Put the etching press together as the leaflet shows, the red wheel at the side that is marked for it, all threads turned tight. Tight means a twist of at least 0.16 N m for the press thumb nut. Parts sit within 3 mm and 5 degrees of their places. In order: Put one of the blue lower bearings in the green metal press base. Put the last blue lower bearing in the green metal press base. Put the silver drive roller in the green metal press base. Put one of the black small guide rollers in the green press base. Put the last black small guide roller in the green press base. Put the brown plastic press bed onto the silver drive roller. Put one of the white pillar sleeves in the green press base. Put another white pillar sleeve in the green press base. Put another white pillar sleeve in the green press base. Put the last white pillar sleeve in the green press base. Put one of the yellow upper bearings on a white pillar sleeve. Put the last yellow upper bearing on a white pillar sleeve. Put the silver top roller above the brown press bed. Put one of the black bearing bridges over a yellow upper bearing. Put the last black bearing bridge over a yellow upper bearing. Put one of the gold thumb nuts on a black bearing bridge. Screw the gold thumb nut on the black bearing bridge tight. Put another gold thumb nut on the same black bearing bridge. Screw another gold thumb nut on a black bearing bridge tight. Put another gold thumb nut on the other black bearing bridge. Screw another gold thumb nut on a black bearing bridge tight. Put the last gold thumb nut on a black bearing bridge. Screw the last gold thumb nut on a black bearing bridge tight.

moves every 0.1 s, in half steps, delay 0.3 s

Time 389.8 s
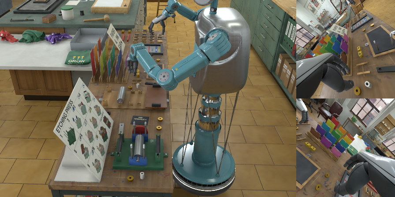C532 R515688761500600500400500503060t515510624i521584625m504585625e599674782 L475716665500600500547500412028t515474624i523432625m507432626e523686584

B486530482
B483536479
B480542476
B478547473
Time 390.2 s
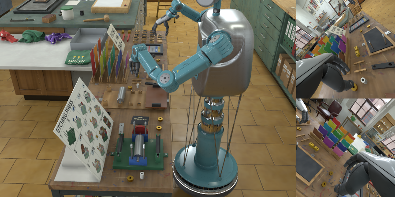C532 R523688756500600500400500507060t515510624i521584625m504585625e606674775 L479716661500600500544500410028t515474624i523432625m507432626e524686579

B476551470
B475555468
B474558466
B472561465
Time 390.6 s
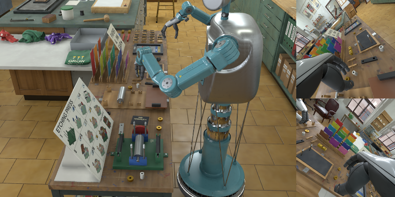C532 R539688741500600500401500515060t515510624i521584625m504585625e623674756 L488716650500600500537500407028t515474624i523432625m507432626e526686567

B471562464
B471563463
B471564462
B472564463
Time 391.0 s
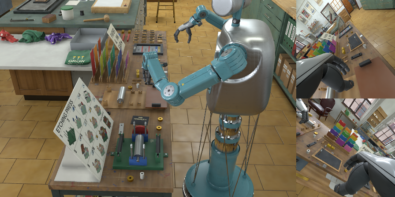C532 R559688720500600500403500525060t515510624i521584625m504585625e643674727 L499716635500600500527500404028t515474624i523432625m507432626e528686549

B472562464
B473560465
B474557466
B475553469
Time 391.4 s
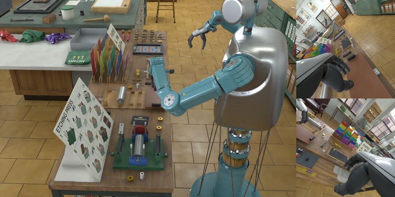C532 R579688695500600500407500536060t515510624i521584625m504585625e663674692 L509716617500600500516500401028t515474624i523432625m507432626e527686528

B477549471
B479545474
B482539477
B484533480
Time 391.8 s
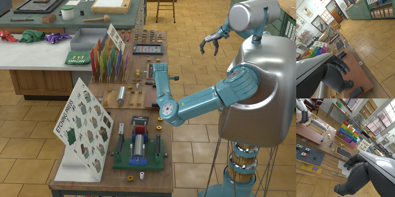C532 R593688672500600500411500545060t515510624i521584625m504585625e677674659 L516716601500600500506500400028t515474624i523432625m507432626e525686510

B487527484
B490521488
B493514492
B496507495
